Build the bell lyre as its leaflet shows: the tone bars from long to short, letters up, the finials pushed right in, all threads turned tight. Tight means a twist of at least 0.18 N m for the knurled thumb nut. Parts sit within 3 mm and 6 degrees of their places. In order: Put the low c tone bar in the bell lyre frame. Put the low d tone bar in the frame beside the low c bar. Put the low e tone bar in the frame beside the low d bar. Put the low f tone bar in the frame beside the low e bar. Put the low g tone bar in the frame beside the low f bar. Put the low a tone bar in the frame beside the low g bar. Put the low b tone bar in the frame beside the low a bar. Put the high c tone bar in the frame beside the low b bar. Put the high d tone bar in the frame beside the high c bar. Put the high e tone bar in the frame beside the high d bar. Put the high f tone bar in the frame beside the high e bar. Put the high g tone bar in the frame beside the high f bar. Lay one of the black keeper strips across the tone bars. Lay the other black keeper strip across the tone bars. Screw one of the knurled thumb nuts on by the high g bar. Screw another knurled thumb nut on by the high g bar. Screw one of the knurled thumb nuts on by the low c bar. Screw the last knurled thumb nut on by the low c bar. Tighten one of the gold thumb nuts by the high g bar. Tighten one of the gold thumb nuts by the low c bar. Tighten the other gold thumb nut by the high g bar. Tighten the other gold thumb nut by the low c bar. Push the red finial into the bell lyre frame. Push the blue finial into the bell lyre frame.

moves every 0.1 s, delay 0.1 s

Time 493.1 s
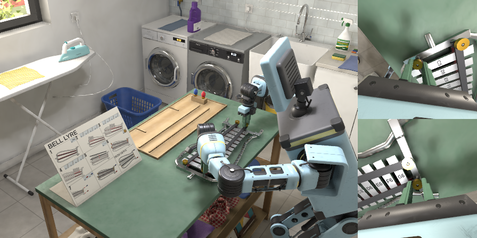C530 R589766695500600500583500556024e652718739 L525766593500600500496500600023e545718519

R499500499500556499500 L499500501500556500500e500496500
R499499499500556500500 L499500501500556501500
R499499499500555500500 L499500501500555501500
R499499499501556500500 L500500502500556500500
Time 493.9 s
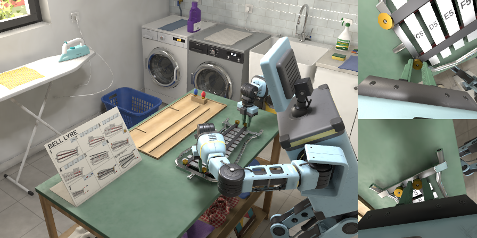C530 R590766695501600500556500417024e651719739 L525767593500600499600500505023e545718519

R498499500501555501500 L500499502500556500500
R498499500501555501500 L501499502500556500500
R498499500501556500500 L501499502500556500500e500497500
R498499500501556500500 L501499502500556500500
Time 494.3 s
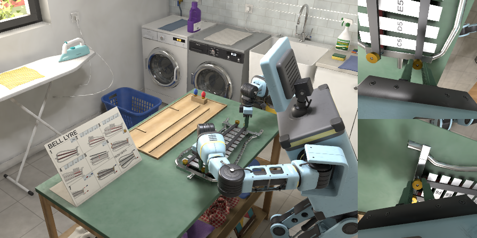C530 R590766694500600500467500406024e652718739 L525767593499600499562500422023e545718519

R498499500501555500500 L501499501500556500500
R498499501501556500500 L501499501500556499500
R498499501501556500500 L501499501500556499500
R498499501501556500500 L501499501500556500500
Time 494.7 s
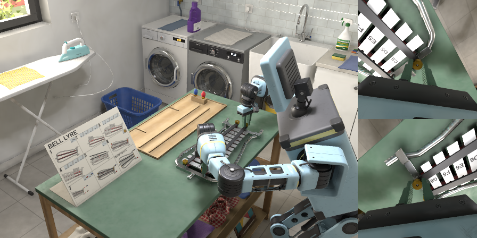C530 R589766694500600499412500452024e652719739 L525767593499600500494500400023e545718519

R498499501501556500500 L501499501500556500500
R499499501501556500500 L501499501500556500500
R499499501501552499500 L501499500500551500500e500496500
R499499501501533499500 L501499500500533500500
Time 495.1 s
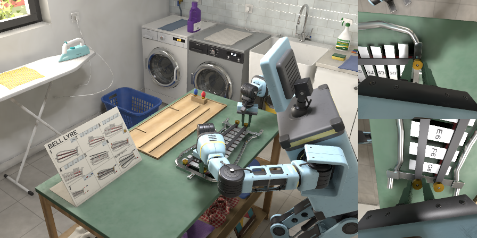C530 R589766694500600499409500542024e652718739 L525767593500600500416500445023e545718519

R499499501501512500500
hold
hold
R499499501500476501513 L500499500500477500513
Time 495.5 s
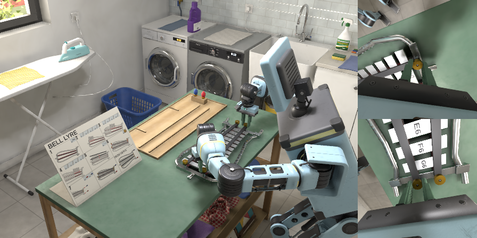C530 R589766694500600500419500559024e651719739 L525767593500600500407500462023e545717519

R499499501500453501500 L500499500500454500500
R500500500500445500500 L501499500500444500500
R500500500500444500500 L501500500500444500500
R500500500499444500500 L500500500500444500500
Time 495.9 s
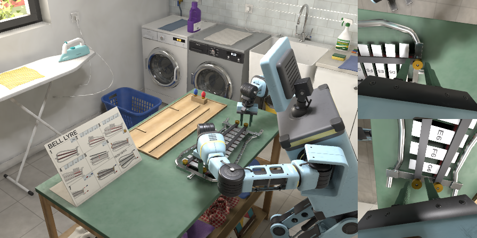C530 R589766694500600500400500498037e651720739 L525766593499600500449499414036e545718519

R500500500499444501500 L499500500500444500500
R500500500499445501500 L499500500500444499500e500498500
R500500500500445500500 L500500500501445499500
R500500500500444500500 L500500500500445500500
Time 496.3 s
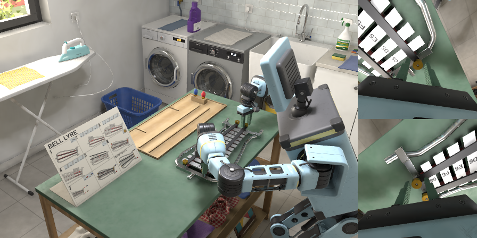C530 R589766694500600500434500425037e651720739 L525766593500600499530499405036e545717520

R500500500499444501500 L500500500500444500500
R500500500499444501500 L500500500500444500500
R500500500500444501500 L501500500500445500500
R500500500500445500500 L500500500500445500500
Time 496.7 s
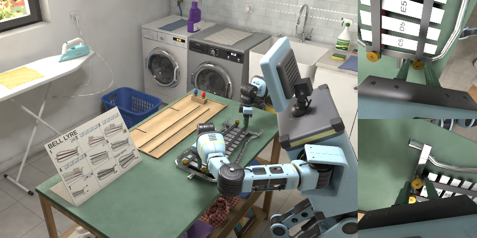C530 R589766694500600500513500401037e651719739 L525766593500600499591500458036e545718520

R500500500499445500500 L500500500500444500500e500497500
R500500500499445500500 L500500500500444500500
R500499500500444501500 L500500500500445500500
R500500500499444501500e501496500 L500500500500445500500
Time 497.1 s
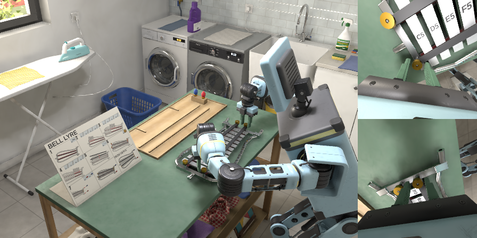C530 R589766694500600500582500442037e651720739 L525766593500600499592500539036e545718520

R500500500499444500500 L500500500500444500500
R500500500500445500500 L500500500500444500500
R500500500500444500500 L500501500500444500500
R500500500499445500500 L500500500500445500500
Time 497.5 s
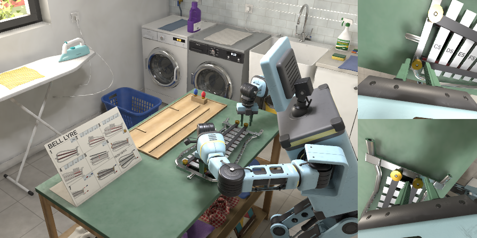C530 R589766694500600500597500522037e651720739 L525766593500600500532500595036e545718520

R500500500499445500500 L500500500500445500500
R500500500499444501500 L500500500500444500500e500497499
R500500500499444501500 L500500500500445500500
R500500500500445500500 L500500500500445500500
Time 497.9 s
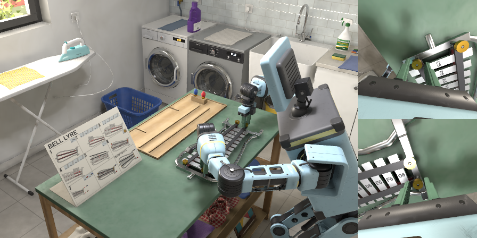C530 R589766694500600500558500582037e651719739 L525766593500600500461500592036e545718520

R500500500500445500500e499498500 L500499500500445500500e499501500
R500500500500444501500 L500500500500444500500
R500499501499445501500 L500500500500448500500
R501500500500466500500 L500500500500468500500
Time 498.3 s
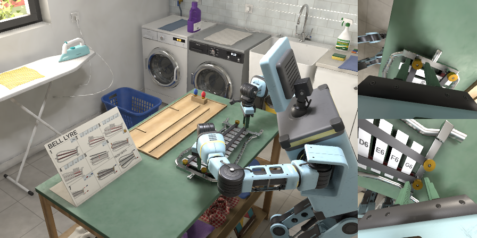C530 R589766694500600500479500598037e651719739 L525766593500600500406500533036e545718520

R500500500500488500500 L500500500500489500500
L500500500500498500500
hold
hold
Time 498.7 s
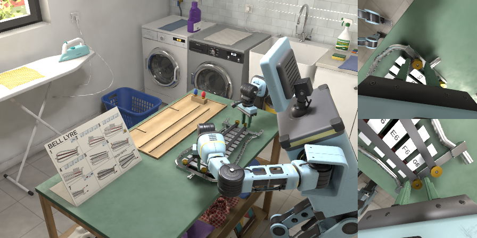C530 R589766694500600500451500587037e651718739 L525766593499600500400499505036e545718520

R500500500500524500483 L500500500500524500483
R500500500501547500500 L500500500500547500500
R500500500501555499500 L500500500500555500500
R500500500500555499500 L500500500500555500500e500497500
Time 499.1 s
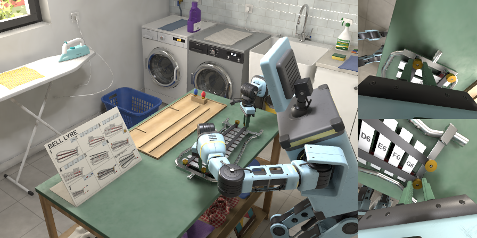C530 R589766694500600500493500600024e651718739 L525766593500600500412500547024e545718520

R500500500500556500500 L500500500500556500500
R500500500500556500493 L499500500500556500493
R500500500500555500504 L499500500500555500504
R500500499501556499500 L499500501500555501500
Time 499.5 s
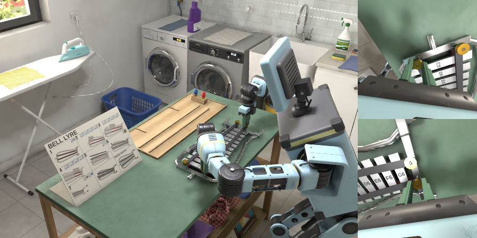C530 R589766695500600500576500565024e652718739 L525766593500600499486501599023e545718520

R499500499501556499500 L499500501500556501500
R499500499500556500500 L499500501500556501500
R499500499500555500500 L500500501500556500500
R499500499500556500500 L500500501500556500500
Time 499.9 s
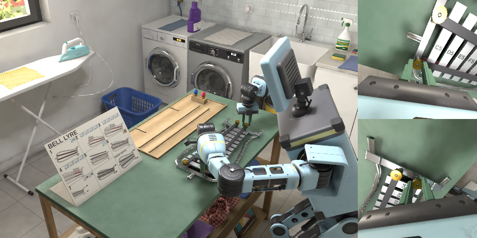C530 R589766695500600500600500497024e651718739 L525766593500600499555501583023e545718520

R499500499500556500500 L500500502501556500500e500497500
R498500499500556500500 L500500502501556500500
R498500499501556500500 L500500502500556500500
R498500499501555500500 L500500502500556500500
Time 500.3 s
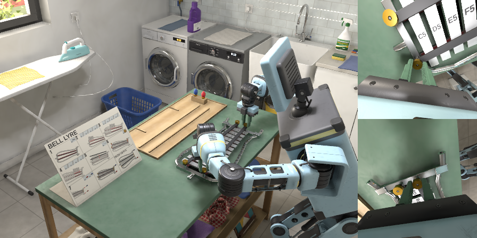C530 R590766695500600500564500423024e652718739 L525766593500600499599500514023e545717519

R498500499500555500500 L500500502501556500500
R498500500500556500500 L500500502501556500500
R498500500501556500500 L500500502500556500500
R498500500501556500500 L501500502500556500500
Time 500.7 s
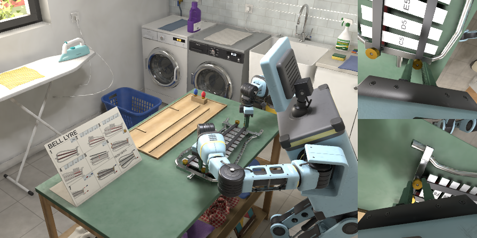C530 R590766694501600500476500403024e651718739 L525766593499600499570500429023e545718520

R498500500501555500500 L501500501500556500500
R498500500501556500500 L501500501500556499500
R498500501501556500500 L501500501500556499500e500497500
R498500501501556500500 L501500501500556500500
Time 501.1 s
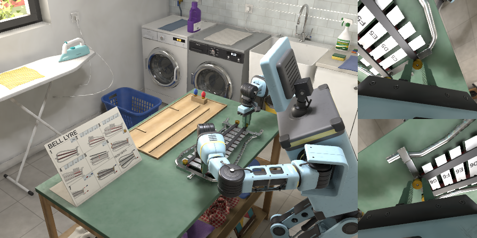C530 R589766694500600499412500452024e652718739 L525766593500600500494500400023e545718519

R498500501501556500500 L501500501500556500500
R498500501501555500500 L501499501500555500500
R499500501501555499500 L501499501499555500500
R499500501501552499500 L501499501499552500500
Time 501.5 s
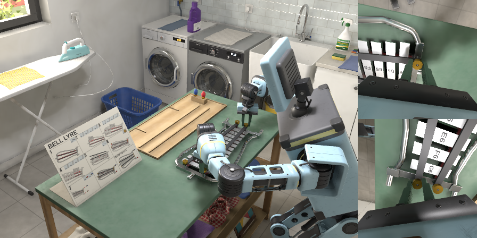C530 R589766694500600499405500533024e652718739 L525767593500600500422500437023e545718520

R499499501501533500500 L501499500500533500500
R499499501501512500500 L500499500500512500500
hold
hold
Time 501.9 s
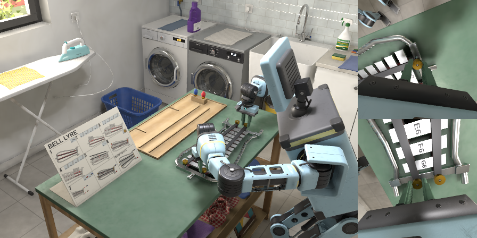C530 R589766694500600500419500559024e651719739 L525767593500600500407500462023e545718520

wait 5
R499499501500477500513 L501499500500477500513
R499499501500453501500 L501499500500454500500
R500500500500444501500 L500499500500445500500e500497500
R500500500500444500500 L500500500500445500500
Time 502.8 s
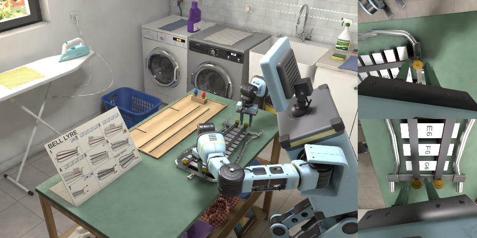C530 R589766694500600500402500518037e651719739 L525766593500600500432499427036e545717520

R500500500500445500500 L500500500500445500500
R500500500499445500500 L500501500501444500500
R500500500499444500500 L500500500501444500500
R500500500499444501500 L500500500500444500500
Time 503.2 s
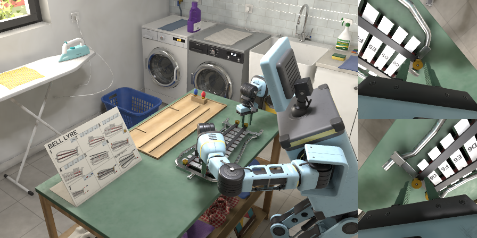C530 R589766694500600500420500440037e651719739 L525766593499600500509500400036e545718519

R500500500500444501500 L500500500500444500500e500497500
R501500500500444501500 L500500500500444500500
R500500500499445500500 L500500500501445500500
R500500500499445500500 L500500500501445500500
